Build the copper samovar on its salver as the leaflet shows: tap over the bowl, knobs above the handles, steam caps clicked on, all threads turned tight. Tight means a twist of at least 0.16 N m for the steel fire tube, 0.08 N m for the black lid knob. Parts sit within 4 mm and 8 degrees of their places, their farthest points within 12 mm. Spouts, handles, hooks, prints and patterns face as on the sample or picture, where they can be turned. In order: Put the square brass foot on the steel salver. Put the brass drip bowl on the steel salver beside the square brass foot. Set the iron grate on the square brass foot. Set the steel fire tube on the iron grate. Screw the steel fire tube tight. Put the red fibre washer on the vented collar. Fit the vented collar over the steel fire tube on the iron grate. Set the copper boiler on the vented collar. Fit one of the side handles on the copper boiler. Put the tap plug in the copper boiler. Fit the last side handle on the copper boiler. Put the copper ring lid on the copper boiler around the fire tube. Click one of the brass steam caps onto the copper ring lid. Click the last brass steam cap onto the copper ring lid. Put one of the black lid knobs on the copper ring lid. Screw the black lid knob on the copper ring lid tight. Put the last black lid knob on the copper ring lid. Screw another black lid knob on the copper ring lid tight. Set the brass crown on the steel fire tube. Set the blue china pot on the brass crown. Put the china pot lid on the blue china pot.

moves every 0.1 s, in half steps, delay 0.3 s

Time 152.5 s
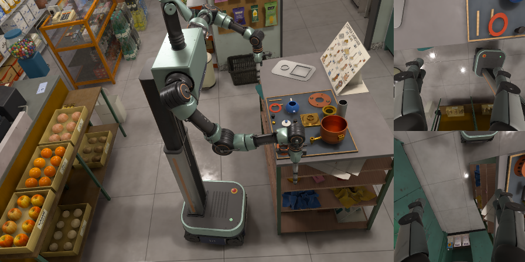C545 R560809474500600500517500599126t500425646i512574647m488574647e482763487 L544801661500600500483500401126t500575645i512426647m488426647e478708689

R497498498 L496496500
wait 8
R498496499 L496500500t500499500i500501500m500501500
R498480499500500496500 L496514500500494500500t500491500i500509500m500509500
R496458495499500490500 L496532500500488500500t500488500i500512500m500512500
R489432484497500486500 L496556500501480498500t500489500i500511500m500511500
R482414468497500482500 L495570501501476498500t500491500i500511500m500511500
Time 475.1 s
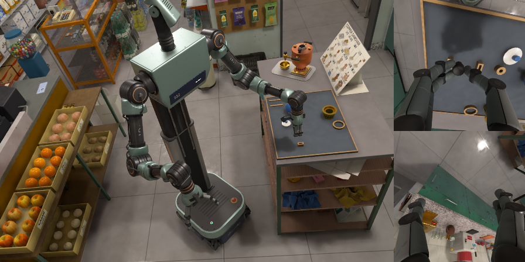C545 R455781410520596479572500569126t500425646i512574647m488574647e387761467 L579825547501600500486500599015t500516646i512485647m488485647e518766600

L554434526500432500500
L555436524500432500500
L555436524500430500500
L554440523500434500500
L550444521500440500500
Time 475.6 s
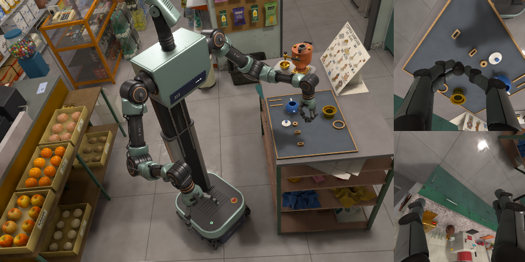C545 R455781410520596479572500569126t500425646i512574647m488574647e387761467 L592809553500600500435500576015t500516646i512485647m488485647e531757605

L536458517500454500500
L523470512500468500500
L511484509500482500500
L502492504
hold
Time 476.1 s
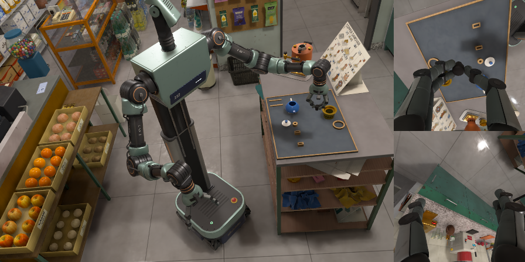C545 R455781410520596479572500569126t500425646i512574647m488574647e387761467 L606794559500600500404500528015t500516646i512485647m488485647e541748605

hold
hold
hold
L496498500
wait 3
B500502503
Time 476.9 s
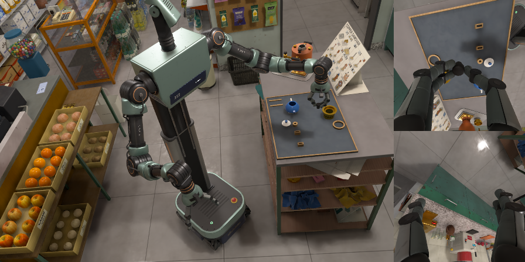C545 R455781410520596479572500569126t500425646i512574647m488574647e387761467 L607793559500600500403500523015t500516646i512485647m488485647e542747605

B502509513
B504519528
B505529543
B506537554
B507544565
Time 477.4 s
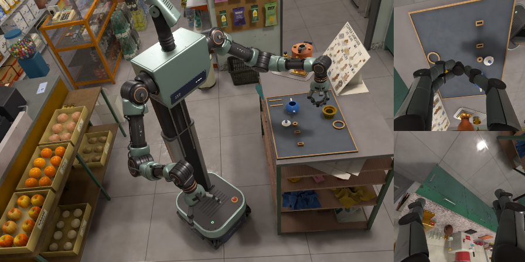C545 R458782410521596479571499570126t500425646i512574647m488574647e390760467 L607792562500600500402500522015t500516646i512485647m488485647e543747607

B508548572
B507550575
B507549574
L493496500 B507547570
B507542563
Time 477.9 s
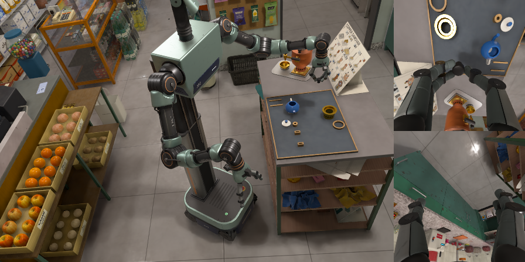C545 R512781436525596485553500585126t500425646i512574647m488574647e427761473 L622793618500600500400500499015t500516646i512485647m488485647e548747642

Lt500493497i500507498m500506497 B506536554
B504528544
B503519530
B502509514
hold
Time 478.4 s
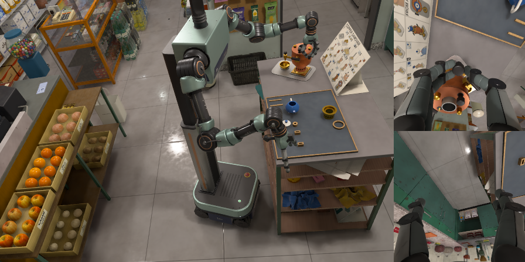C545 R554781470527596490534500594126t500425646i512574647m488574647e467760490 L623793672500600499403500477015t500516646i512485647m488485647e544747683

hold
hold
hold
hold
hold
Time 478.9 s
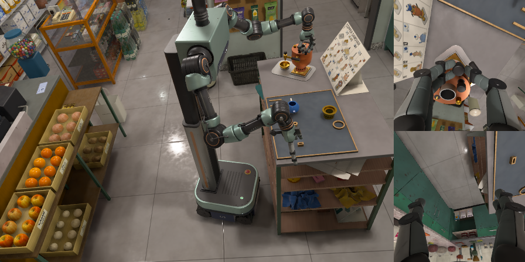C545 R562781478528596492529500596126t500425646i512574647m488574647e475760495 L620792684500600500404500472015t500517646i512485647m488485646e542747692

hold
hold
hold
hold
L502492508500490500500
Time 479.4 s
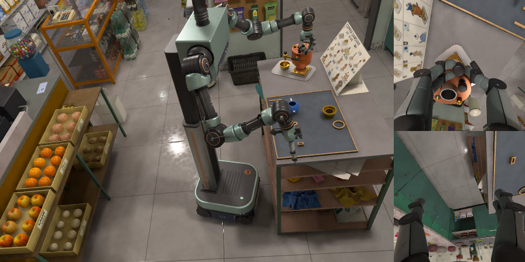C545 R563781480528596492529500596126t500425646i512574647m488574647e475761495 L621793685500600499404500472015t500517646i512485647m488485646e542747692

L506488520500476500500
L512480538500460500500
L516474547500448500500
L515472556500438500500
L513478555501436498500
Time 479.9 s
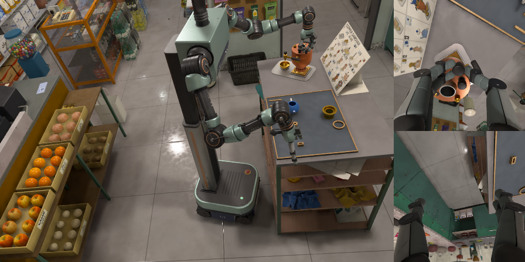C545 R563781479528596492529500596126t500425646i512574647m488574647e475761495 L621792686500600500406500465015t500517646i512485647m488485646e543746692

L512484561501434498500
L509492562500434500500
L505502561500434500500
L502510558502434501500
L502516555503436499500
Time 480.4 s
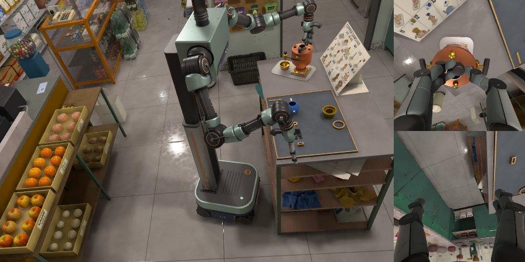C545 R563781479528596492529500596126t500425646i512574647m488574647e475761495 L626787702500600500443500418015t500517646i512485647m488485646e546739696

L500520547501442498500
L497520531501456498500m500505499
L498514520500470500500
L498508508500484500500
hold
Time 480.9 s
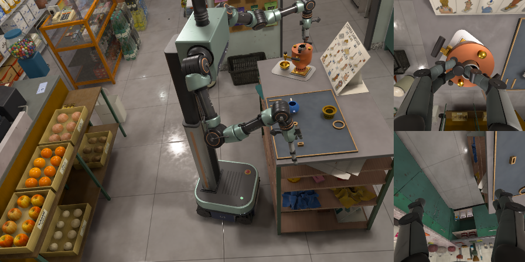C545 R563781479528596492529500596126t500425646i512574647m488574647e475761495 L627790715500600500491500400015t500517646i512485647m488485646e549734698

hold
hold
hold
hold
L496496500
hold
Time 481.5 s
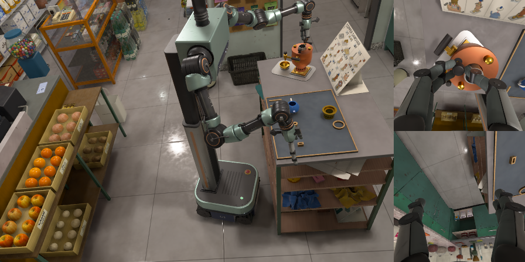C545 R563781479528596492529500596126t500425646i512574647m488574647e475761495 L627793718500600500506500400015t500517646i512485647m488485647e550734697

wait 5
L497504501
L499510502
L500512500
L498510499
L496506500503500499500
hold
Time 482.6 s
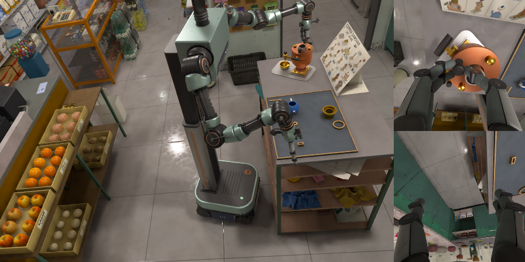C545 R563781479528596492529500596126t500425646i512574647m488574647e475761495 L627794718500600500506500400015t500517646i512485647m488485647e550734697

L496498500
hold
hold
L496498500500522500500
L496498500500546500500
L496498500500574500500
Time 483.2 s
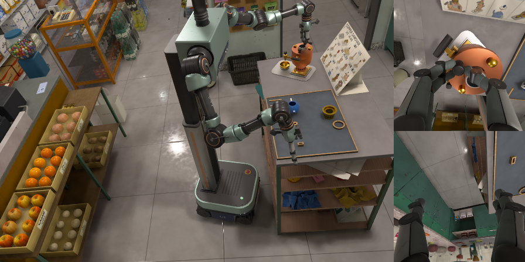C545 R563781479528596492529500596126t500425646i512574647m488574647e475761495 L627796718500600501506501400015t500517646i512485647m488485647e550734696

L496498500500592500500
L496498500498600499500
L496498500498604499500
L496498500500606500500
L496498500500604500500
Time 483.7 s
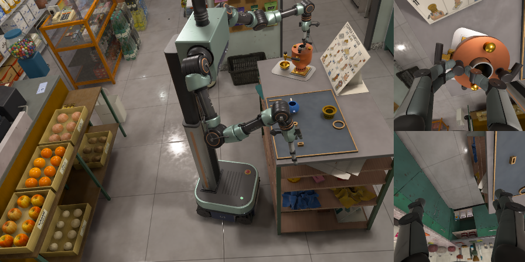C545 R563781479528596492529500596126t500425646i512574647m488574647e475761495 L627796718500600501451501413015t500517646i512485647m488485647e550734696

L496498500500602500500
L497498501500604500500
L497498501500604500500
L497498501500602500500
L497498501500602500500
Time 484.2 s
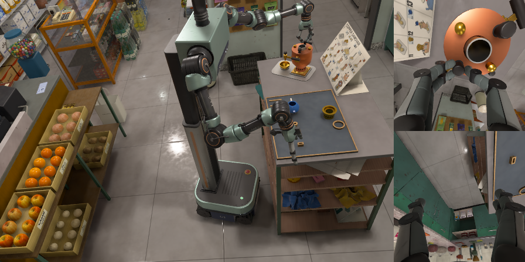C545 R563781479528596492529500596126t500425646i512574647m488574647e475761495 L627796719501600500401501489015t500517646i512485647m488485647e549734697

L497498501500604500500
L497498501500604500500
L497498501500604500500
L498498499500604500500
L498498499501602498500t500492497i500508497m500506497
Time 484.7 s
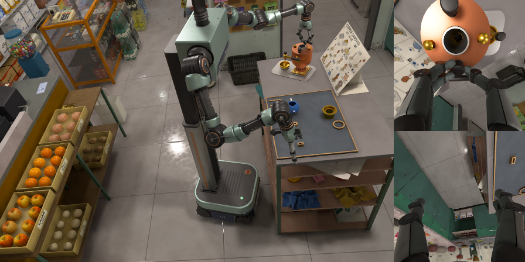C545 R563781479528596492529500596126t500425646i512574647m488574647e475761495 L627796719500600499432501573015t500517646i512485647m488485647e550734697

L498498499501602498500t500493498i500507498m500505498
L498498499500604500500
L498496499500604500500
L498496499500602500500
L497498498501606498500
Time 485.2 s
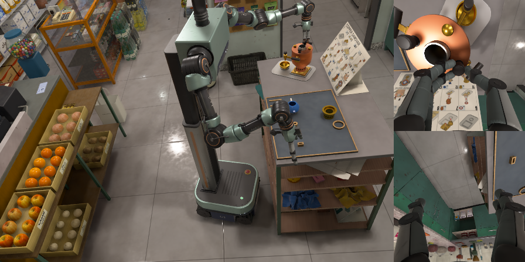C545 R563781479528596492529500596126t500425646i512574647m488574647e475761495 L627796719500600499519501598015t500517646i512485647m488485646e551733696

L497498498501598498500
L496498500500562500500
L496498500500524500500
hold
hold
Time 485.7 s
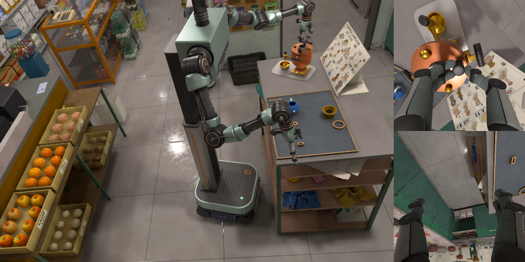C545 R563781479528596492529500596126t500425646i512574647m488574647e475761495 L627796719500600500588500548015t500517646i512485647m488485646e551733696

Lt500494498i500505498m500504499
L498498499500498500500t500498499i500502499m500501499
L498498499500494500500t500501500i500499500m500499500
L497496498500488500500t500502500i500498500m500498500
L496496500500476500500t500504500i500497500m500497500
L497496501500460500500t500504500i500496500m500496500
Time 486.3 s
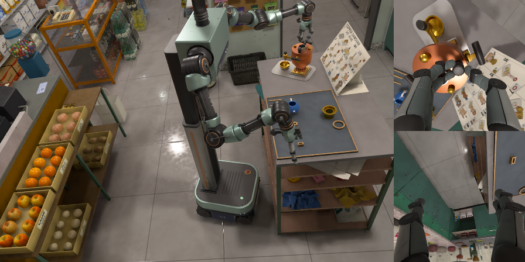C545 R563781479528596492529500596126t500425646i512574647m488574647e475761495 L627796719499600500590501544016t500517646i512484647m488484646e551733696

L497496501500432500500t500505500i500494500m500495500
L496494500500406500500t500503499
L496494500500392500500i500497499
L496494500501390498500i500499499
L496494500501392498500
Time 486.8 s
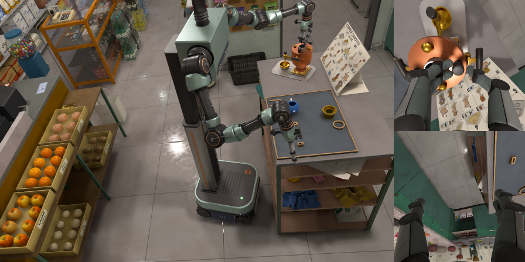C545 R563781479528596492529500596126t500425646i512574647m488574647e475761495 L627796719499600500565501576026t500523646i512479647m488480646e552733696

L496496500500390500500
L496496500500392500500
L495498497500390500500
L494498499500390500500
L496498500500388500500
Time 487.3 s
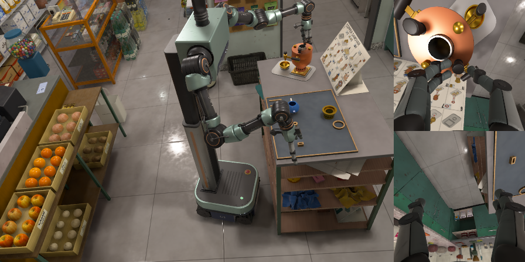C545 R563781479528596492529500596126t500425646i512574647m488574647e475761495 L627795719500600500472500596029t500524645i512478646m488478646e551733696

L496496500500390500500
L497496498500388500500
L495496497500392500500
L496498495501388498500
L497498498501390498500
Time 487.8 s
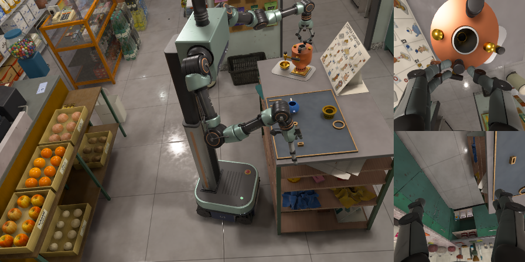C545 R563781479528596492529500596126t500425646i512574647m488574647e475761495 L627795719500600500404500529029t500524645i512478646m488478646e550733697

L498496499500390500500
L498496499500392500500
L498496496500392500500
L497498498500388500500
L497496498500390500500
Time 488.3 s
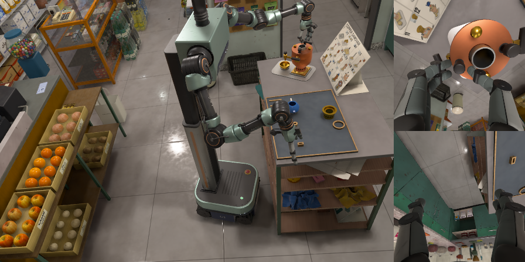C545 R563781479528596492529500596126t500425646i512574647m488574647e475761495 L627795719500600500424500436029t500524645i512478646m488478646e550734697

L498496499501390498500
L498498499501388498500
L497500501500390500500
L497500501500390500500
L497500501500388500500
